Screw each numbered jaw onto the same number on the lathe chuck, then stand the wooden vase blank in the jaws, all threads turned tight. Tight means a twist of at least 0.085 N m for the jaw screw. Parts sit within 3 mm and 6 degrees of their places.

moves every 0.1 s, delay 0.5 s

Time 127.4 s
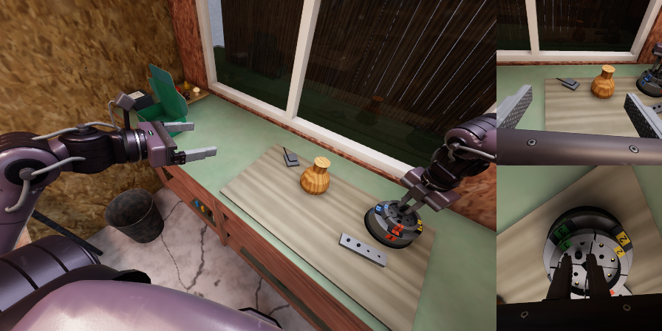C547 R620632327500600500545500411016e614536257 L473575343578531554558496419110e387595252

hold
hold
hold
hold
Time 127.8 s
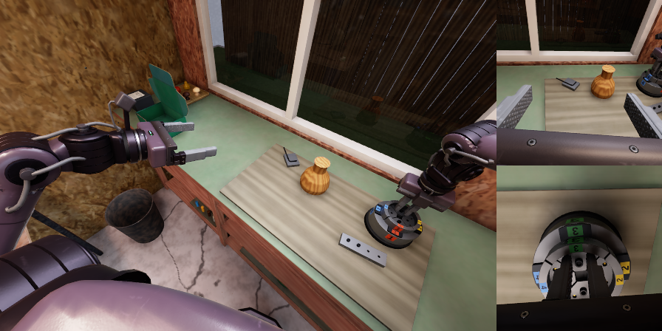C547 R620636328500600500581501441016e614539257 L473575343578531554558496419110e387595252

R500499498500507500500
R500499498500520500500
R500499498500535500500
R500499499500547500500
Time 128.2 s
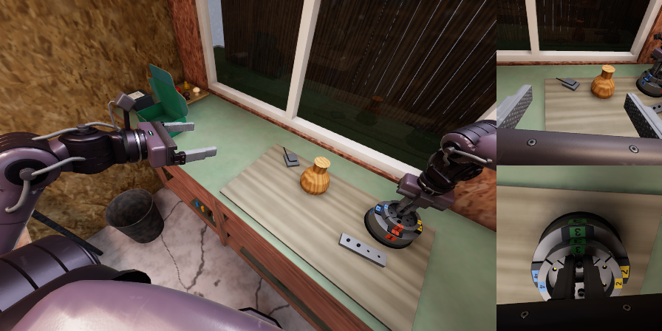C547 R620636328500600500583500445009e614540258 L473575343578531554558496419110e387595252

R499499499500554500500
R499499499500557500500e499508503
R499500499500557500500
R499500499500557500500e499503502
